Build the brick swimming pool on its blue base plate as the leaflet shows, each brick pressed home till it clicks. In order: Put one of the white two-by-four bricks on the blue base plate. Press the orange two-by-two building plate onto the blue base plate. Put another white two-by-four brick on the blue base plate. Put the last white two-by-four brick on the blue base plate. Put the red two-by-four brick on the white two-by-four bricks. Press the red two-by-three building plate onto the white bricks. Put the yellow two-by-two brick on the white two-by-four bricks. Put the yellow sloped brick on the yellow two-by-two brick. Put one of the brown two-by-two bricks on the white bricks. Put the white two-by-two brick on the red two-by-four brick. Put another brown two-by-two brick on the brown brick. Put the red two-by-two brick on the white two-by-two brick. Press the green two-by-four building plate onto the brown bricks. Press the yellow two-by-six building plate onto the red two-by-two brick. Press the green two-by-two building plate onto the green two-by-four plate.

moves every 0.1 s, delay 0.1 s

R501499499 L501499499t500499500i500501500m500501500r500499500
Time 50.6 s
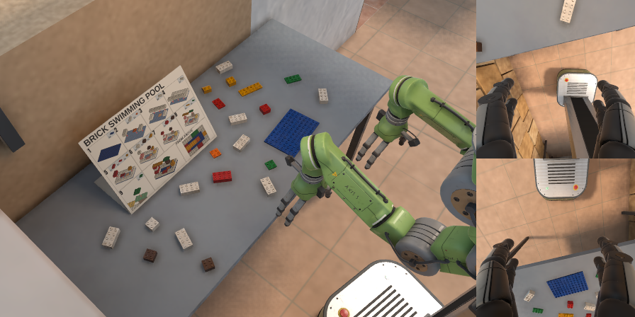C556 R610762436500600500419500442126t518426647i518574647m482574647r482426647e675719399 L548762390500600500581500558126t518574647i518426647m482426647r482574647e602716338

R502495505500498500500t500506500i500494500m500494500r500506500 L498495503t500494500i500506500m500506500r500494500
R503489514500494500500t500512500i500489500m500489500r500511500 L494489509t500488500i500512500m500512500r500488500
R504481525500490500500t500511500i500489500m500489500r500511500 L488482517500499500500t500489500i500512500m500512500r500488500
R506475536500486500500t500509499i500489499m500489499r500510499 L482478525500498500500t500491500i500511500m500511500r500489500
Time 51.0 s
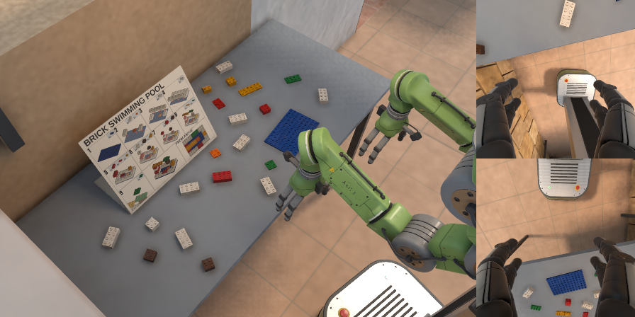C556 R611757442500600500424500435111t518437647i518564647m482564647r482436647e673717402 L545758394500600500581500559110t518563647i518437647m482437647r482563647e598713342

R507473545500483500500t500506500i500489500m500489500r500511500 L477477532t500494500i500511500m500511500r500489500
R507474549500482500500t500505500i500489500m500489500r500511500 L475479535500498500500t500495500i500511500m500511500r500489500
R509475549501481500500t500505500i500488500m500488500r500512500 L474482536t500495500i500511500m500511500r500489500
R514475549501480500500t500507500i500489500m500489500r500511500 L473484536501498501500t500493500i500511500m500511500r500489500
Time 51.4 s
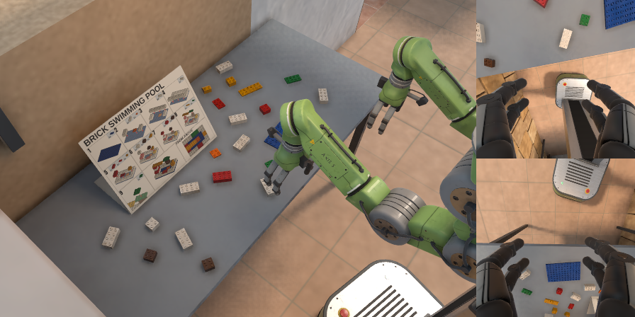C556 R614746463500600499445499417091t518444647i518551647m482551647r482449647e666711413 L533749410501600499579500561090t518556647i518450647m482450647r482550647e585706356

R522476546501479500500t500508500i500489500m500489500r500511500 L475488533501498501500t500492500i500511500m500511500r500489500
R529477542501479500500t500508500i500488500m500488500r500512500 L479494529501498501500t500491500i500512500m500512500r500488500
R535480539501480500500t500509500i500488500m500488500r500512500 L485499522t500491500i500511500m500511500r500489500
R540482537501480500500t500509500i500490500m500490500r500511500 L490501515t500491500i500505500m500505500r500495500
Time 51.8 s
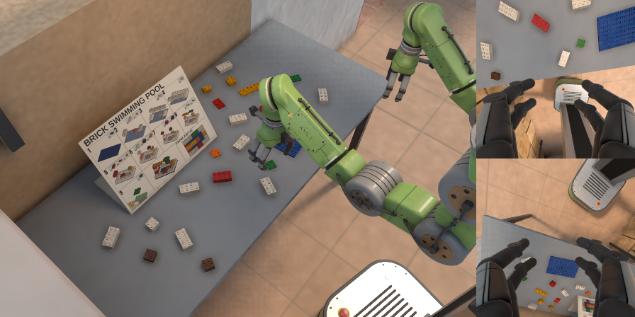C556 R626737483499600499474499403067t518454647i518537647m482537647r482463647e666702423 L524747423501600499578500563067t518546647i518463647m482463647r482537647e575700368

R538486533501481500500t500509500i500495500m500495500r500505500 L495501508t500492500i500504500m500504500r500496500
R533491528501483499500t500510500i500496500m500496500r500504500 Lt500490500
R525495521501487499500t500501499i500497499m500497499r500503499 Lt500496499i500510498m500510498r500490498
R517497514501492500500t500510498i500482496m500482496r500518496 L500500499t500485496i500525493m500525493r500475493
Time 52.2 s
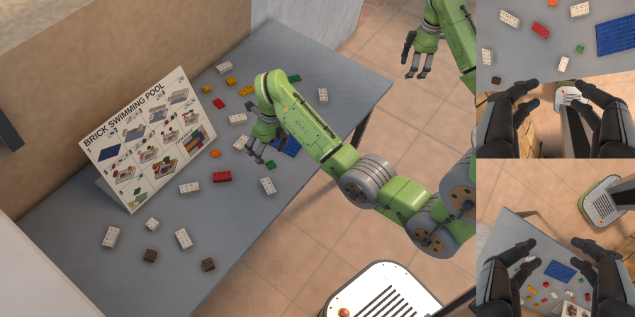C556 R641733496500600499499499400051t518464647i518531647m482531647r482469647e669698430 L522747425500600500578500563051t518535647i518468647m482468647r482532647e573700369

R509498508501495500500t500503500i500499500m500499500r500501500 Lt500497500i500503500m500503500r500497500
Rt500504501i500503501m500503501r500497501 Lt500500501i500492502m500492502r500508502
Rt500501501 Li500486503m500486503
L501499498500499500500r500508501
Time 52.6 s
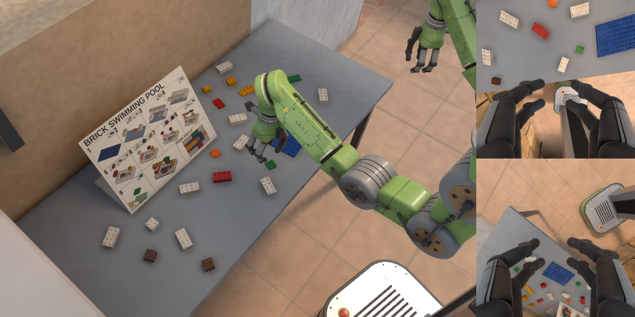C556 R643732499500600500504500400045t518468647i518529647m482529647r482471647e669698431 L522747425500600500578500563046t518532647i518470647m482470647r482530647e573700369

hold
hold
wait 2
R501499498
hold
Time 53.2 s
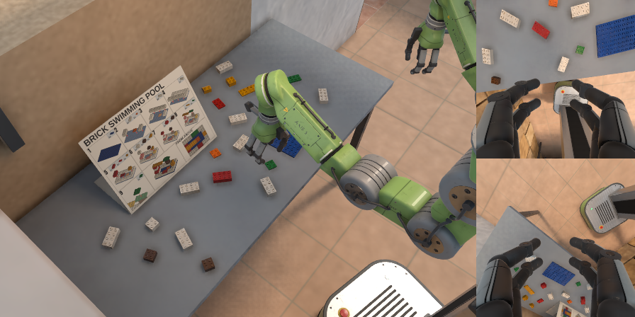C556 R643732498500600500504500400045t518469647i518530647m482530647r482470647e669698431 L522747425500600500577500564049t518533647i518467646m482467646r482533647e573700369

L501499498
hold
hold
hold
B504500503
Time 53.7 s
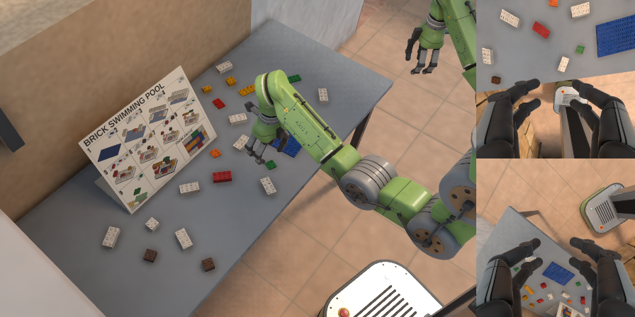C556 R643732498500600500503500400045t518469647i518530647m482530647r482470647e669698431 L522747425500600500577500564049t518533647i518467646m482467646r482533647e574700369

B510500509
B517500515
B523500519
B529501524
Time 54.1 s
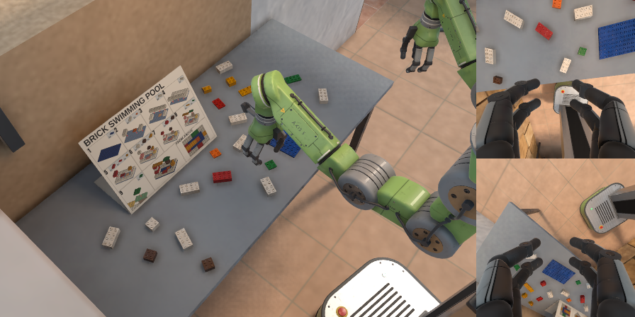C556 R635732501499600500507500400045t518469647i518530647m482530647r482470647e662698437 L517747424500600500575500566049t518533647i518467646m482467646r482533647e569700372

B534501529
B539501534
B543501538
B547501540
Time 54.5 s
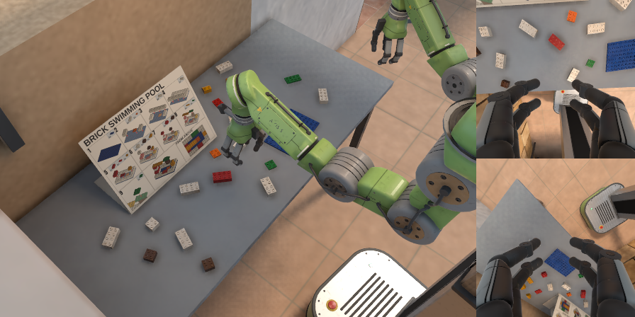C556 R611732512500600500516500401045t518469647i518530647m482530647r482470647e642698451 L501747424500600500568500573049t518533647i518467646m482467646r482533647e556700376

B550502542
B552502544
B553502546
B553502546
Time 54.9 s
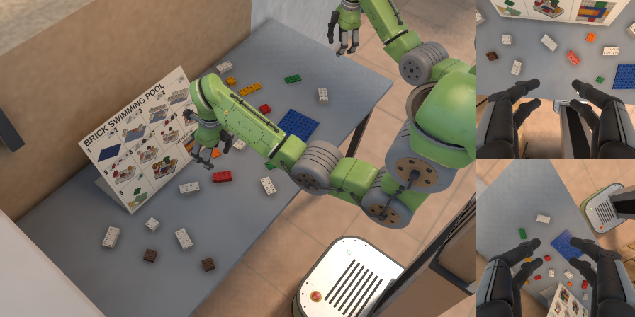C556 R576733522500600500529500404045t518469647i518530647m482530647r482470647e615698466 L478747420500600500558500581049t518533647i518467646m482467646r482533647e540700380

R501498498 B553502545
B551502544
B549502543
B547501540
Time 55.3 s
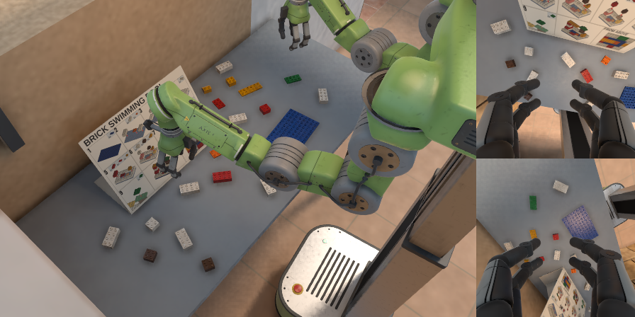C556 R538732527500600500542500409045t518469647i518530647m482530647r482470647e585698476 L455747413500600500546500589049t518533647i518467646m482467646r482533647e522700381

B543501536
B538501533
B533501529
B528500524
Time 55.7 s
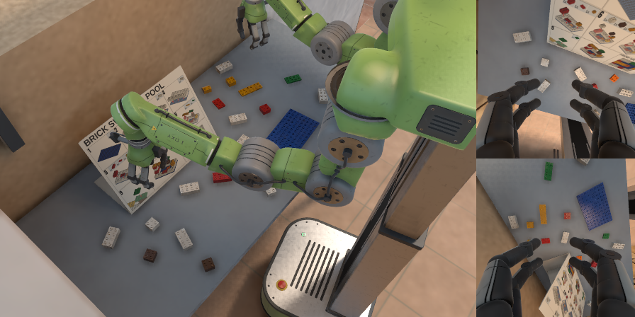C556 R508733528500600500552500414045t518469647i518530647m482530647r482470647e562698482 L438747405500600500536500593049t518533647i518467646m482467646r482533647e509700381

B522500519
B516500514
B509500508
hold
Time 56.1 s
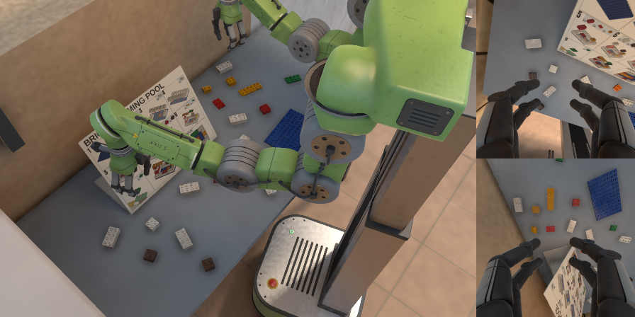C556 R493732527500600500556500417045t518469647i518530647m482530647r482470647e552698484 L430747400500600500531500595049t518533647i518467646m482467646r482533647e504700380

hold
hold
R501501499 L501501500
R499506500e497506501 L499507500e497506501
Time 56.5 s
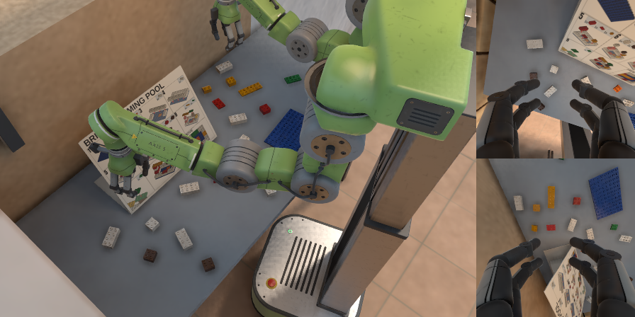C556 R494732526500600500556500417045t518469647i518530647m482530647r482470647e551698484 L431747400500600500531500595049t518533647i518467646m482467646r482533647e503700380

R499512500e498512501 L499513500e498513501
R500517500e499518501 L500517499e499517500
R501521500e499522501 L501520499e500520500
R502525499e499525501 L502524499e499523500
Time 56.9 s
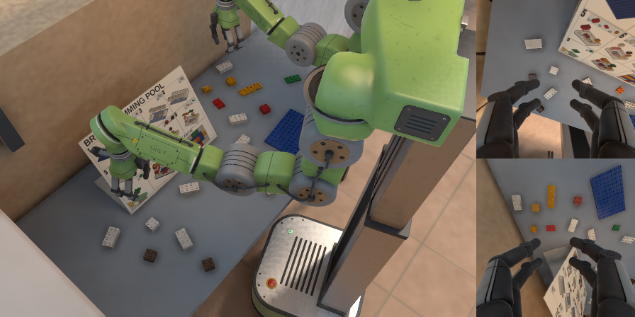C556 R493739527500600500556500417045t518469647i518530647m482530647r482470647e551705484 L430754400500600500531500595049t518533647i518467646m482467646r482533647e503707380

R502524499e499525500 L502524499e499523500
R501521499e498522501 L501521500e499522501
R500521500e498522501 L501521500e498522501
R500521500e499522501 L501521500e499522500
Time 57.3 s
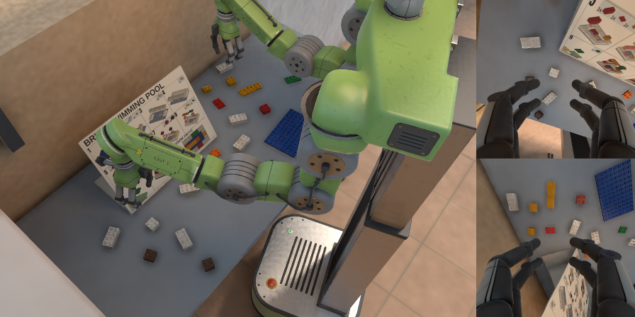C556 R493749527500600500556500417045t518469647i518530647m482530647r482470647e551716484 L430764400500600500531500595049t518533647i518467646m482467646r482533647e503718381

R501520499e499521501 L501521499e499521500
R502520499e499521500 L501520499e498520500
R502520499e499521501 L501520499e498521500
R501520500e498521501 L501520500e498521501
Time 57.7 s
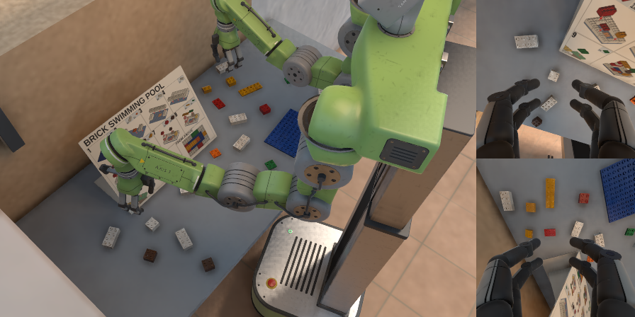C556 R493759527500600500556500417045t518469647i518530647m482530647r482470647e551725484 L430774400500600500531500595049t518533647i518467646m482467646r482533647e503727380

R501519500e498520501 L501520500e498520501
R501520499e499520501 L501520500e499520500
R501519499e499519500 L501519499e499520500
R501518499e498519501 L501518499e499519500
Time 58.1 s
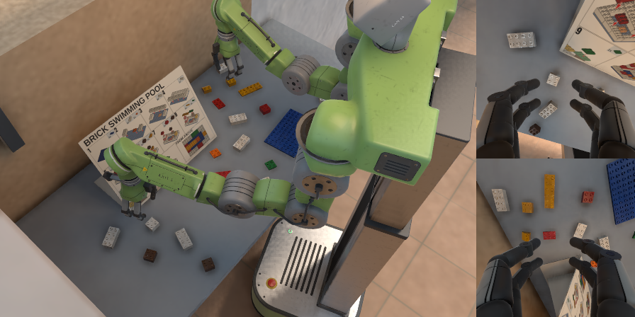C556 R493768527500600500556500417045t518469647i518530647m482530647r482470647e551734484 L430783400500600500531500595049t518533647i518467646m482467646r482533647e503736380

R501518500e498520501 L501518500e498519500
R501519500e498520501 L501519500e498520501
R501516499e499517501 L501516500e498518500
R501511499e499513500 L501511499e498515501
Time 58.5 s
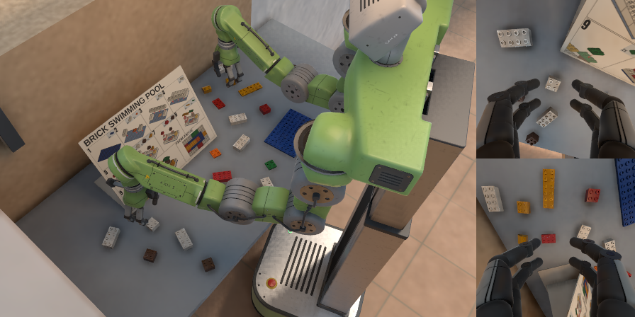C556 R493777527500600500556500417045t518469647i518530647m482530647r482470647e551743484 L430791400500600500531500595049t518533647i518467646m482467646r482533647e503745381

L501505499
hold
hold
hold
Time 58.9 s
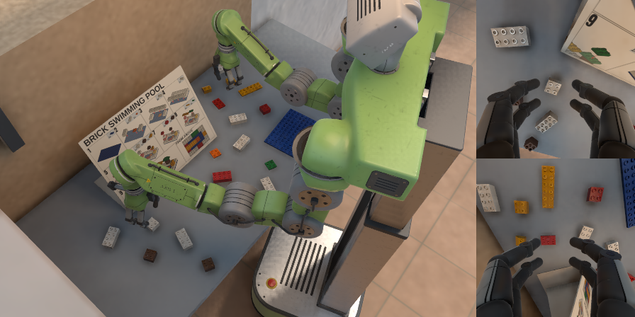C556 R493778527500600500556500417045t518469647i518530647m482530647r482470647e551744484 L430793400500600500531500595049t518533647i518467646m482467646r482533647e503747381

hold
R501498510
R501497522
R501500535
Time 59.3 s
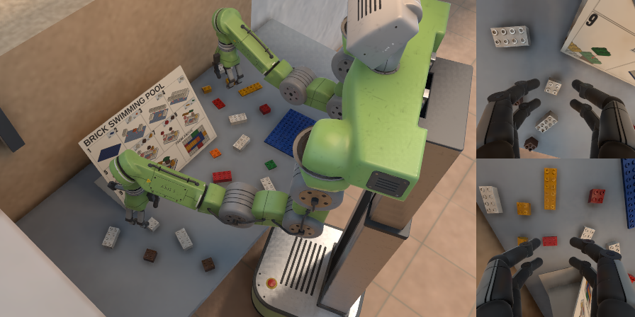C556 R493778531500600500556500417045t518469647i518530647m482530647r482470647e550743487 L430794400500600500531500595049t518533647i518467646m482467646r482533647e503747381

R501505544
R501509550
R502514551
R502518550
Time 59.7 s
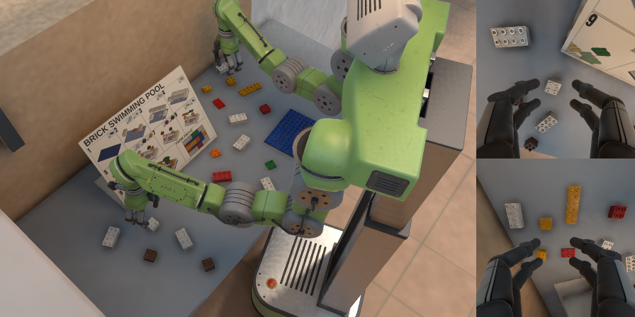C556 R493782552501600498556498417045t518469647i518530647m482530647r482470647e544744501 L430794400500600500531500595049t518533647i518467646m482467646r482533647e503747381

R502519547
R502520540
R502519531
R501515521
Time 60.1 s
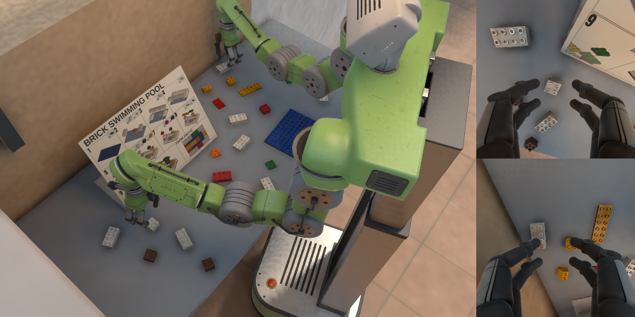C556 R494791571501600498556498417045t518469647i518530647m482530647r482470647e541742512 L430794401500600500531500595049t518533647i518467646m482467646r482533647e503747380

R500511512
R501506505
R501501501
hold
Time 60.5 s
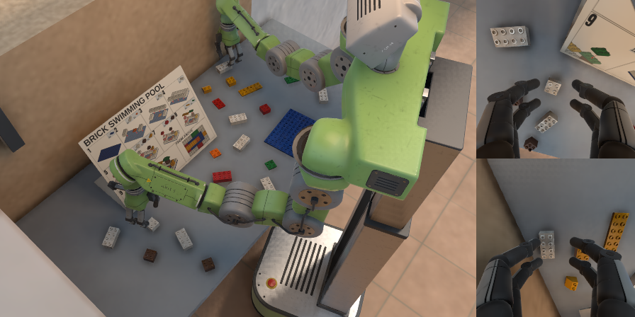C556 R494795574500600499556499417045t518469647i518530647m482530647r482470647e541742514 L430794400500600500531500595049t518533647i518467646m482467646r482533647e503747380

hold
hold
hold
R499499498
hold
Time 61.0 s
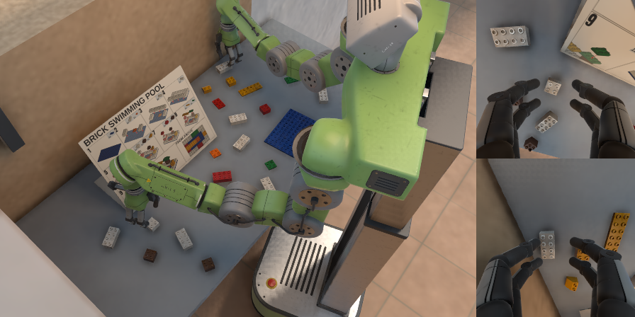C556 R493795574500600500556500417045t518469647i518530647m482530647r482470647e541742514 L430794400500600500531500595049t518533647i518467646m482467646r482533647e503747380

hold
R501498499
hold
R500499499501501500500
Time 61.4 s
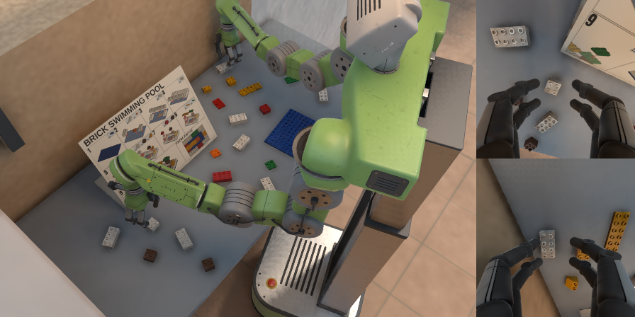C556 R493794574500600500556500417045t518469647i518530647m482530647r482470647e541742514 L430794400500600500531500595049t518533647i518467646m482467646r482533647e503747381

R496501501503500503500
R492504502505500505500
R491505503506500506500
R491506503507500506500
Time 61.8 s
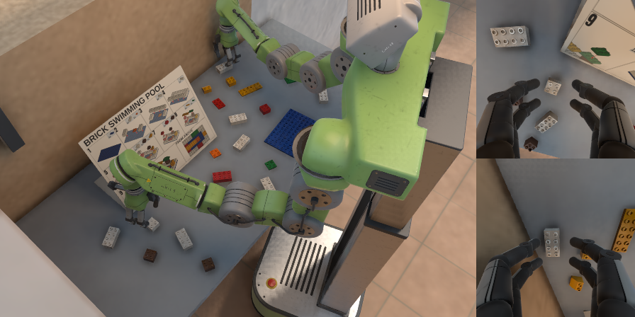C556 R490796576494600506556508417045t518469647i518530647m482530647r482470647e542745512 L430794400500600500531500595049t518533647i518467646m482467646r482533647e503747381

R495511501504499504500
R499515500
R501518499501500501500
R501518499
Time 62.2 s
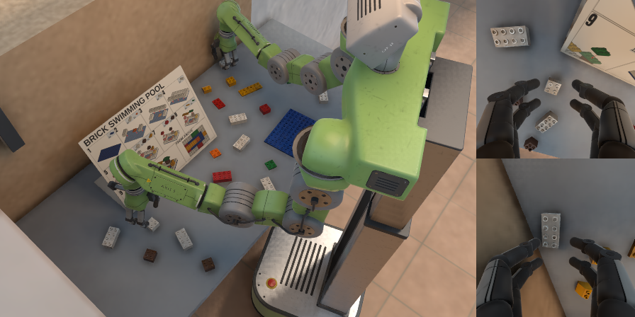C556 R488803577490599510556513418045t518469647i518530647m482530647r482470647e543748510 L430794400500600500531500595049t518533647i518467646m482467646r482533647e503747380

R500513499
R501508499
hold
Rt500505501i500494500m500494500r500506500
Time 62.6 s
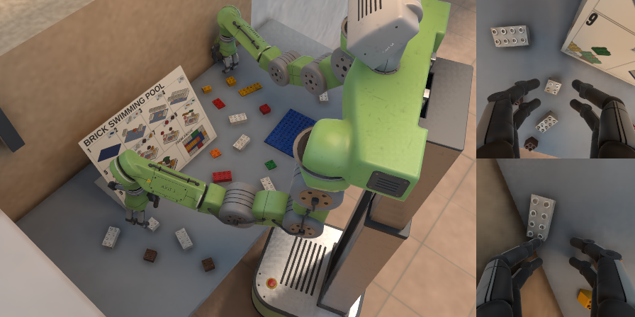C556 R488805577490599511556515418045t518470646i518530647m482530647r482470647e543749510 L430794400500600500531500595049t518533647i518467646m482467646r482533647e503747381

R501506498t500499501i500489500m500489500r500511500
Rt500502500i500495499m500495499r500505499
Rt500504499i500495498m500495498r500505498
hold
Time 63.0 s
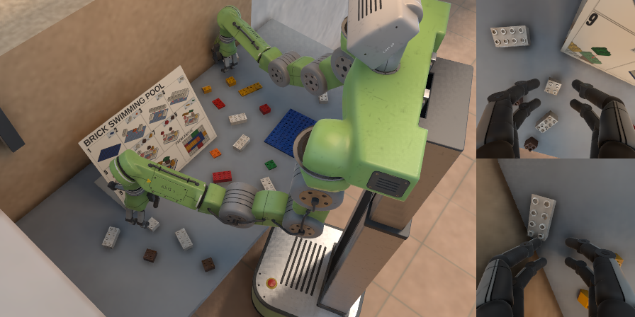C556 R488805577489599512556516418036t519471646i518523646m482523646r482477646e543749510 L430794400500600500531500595049t518533647i518467646m482467646r482533647e503747381

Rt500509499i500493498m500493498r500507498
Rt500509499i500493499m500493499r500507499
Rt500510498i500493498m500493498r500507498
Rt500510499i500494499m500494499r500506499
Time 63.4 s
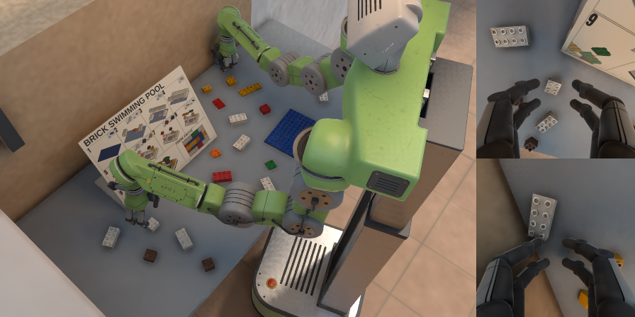C556 R488805577489599512556516419026t519473646i518516644m482516644r482484644e543749510 L430794400500600500531500595049t518533647i518467646m482467646r482533647e503747381

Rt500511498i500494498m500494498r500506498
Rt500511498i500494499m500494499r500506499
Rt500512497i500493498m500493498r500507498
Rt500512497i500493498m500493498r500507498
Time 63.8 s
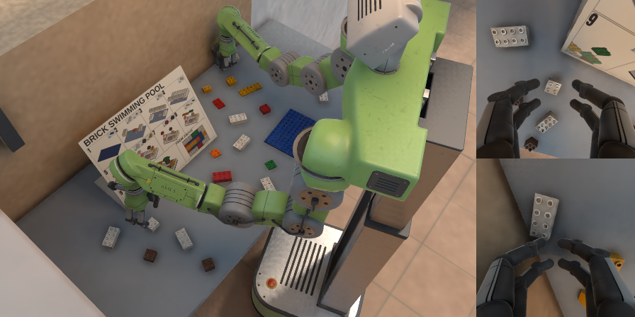C556 R488805577489599512556516419013t519480645i518509642m482509642r482491642e543749510 L430794400500600500531500595049t518533647i518467646m482467646r482533647e503747381

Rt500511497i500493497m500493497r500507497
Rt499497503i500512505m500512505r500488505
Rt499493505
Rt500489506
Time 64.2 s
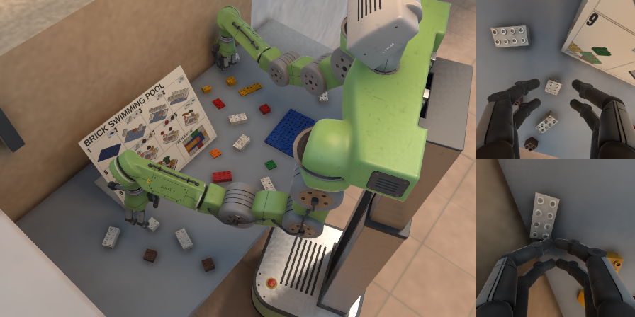C556 R488805577490599512556516418011t519487644i518513645m482514645r482486645e543749510 L430794400500600500531500595049t518533647i518467646m482467646r482533647e503747381

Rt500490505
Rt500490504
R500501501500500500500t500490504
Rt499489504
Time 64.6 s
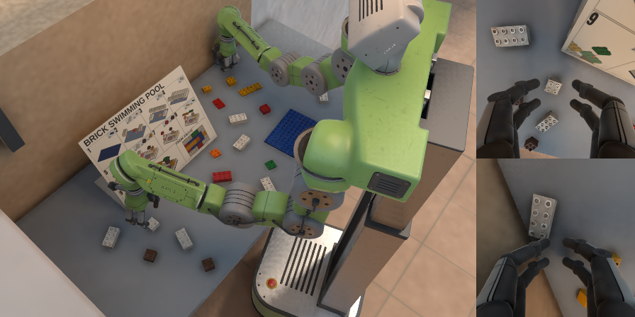C556 R488805577490599513556516418021t519481647i518518647m482519647r482481647e543749509 L430794400500600500531500595049t518533647i518467646m482467646r482533647e503747381

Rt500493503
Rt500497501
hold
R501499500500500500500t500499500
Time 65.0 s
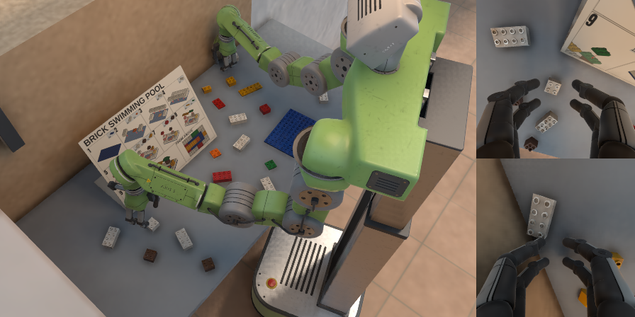C556 R488805577490599513556516418025t518477648i518519647m482519647r482481647e543749509 L430794400500600500531500595049t518533647i518467646m482467646r482533647e503747381

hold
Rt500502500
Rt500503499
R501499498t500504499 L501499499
